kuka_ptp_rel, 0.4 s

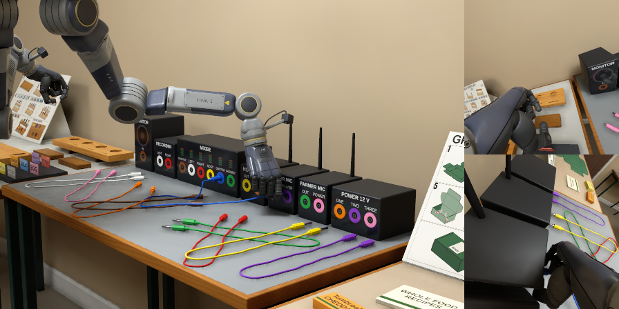R joints -16 44 66 61 -58 -73 77, 524 -387 36, 19 24 -95, -29 -91 -29, 11, tips 17 28 106, 18 66 107, 6 43 72, -10 41 62, -22 40 56. L joints 92 7 -34 120 37 -90 -20, 356 419 213, 21 -13 -97, -92 -36 -15, 12, tips 17 -28 106, 17 -66 108, 6 -43 74, -10 -40 66, -21 -39 60. Torso joints 681. Base. Camera -678 -1670 504, 63 75 -20, 76 -64 0

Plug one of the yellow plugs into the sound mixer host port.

R: PTP_REL {A1 -4.26, A2 -1.06, A3 2.06, A4 10.32, A5 1.49, A6 -4.68, A7 -5.69}
R: GRIP(11.4)
R: SET_middle({middle_x 0.0, middle_y 0.0, middle_z 1.1})
R: SET_ring({ring_x 0.1, ring_y 0.2, ring_z 2.4})
R: SET_little({little_x -0.3, little_y 0.1, little_z 1.5})
L: PTP_REL {A1 0.04, A2 -0.05, A3 0.03, A4 0.05, A5 0.02, A6 -0.03, A7 -0.05}
L: GRIP(11.8)
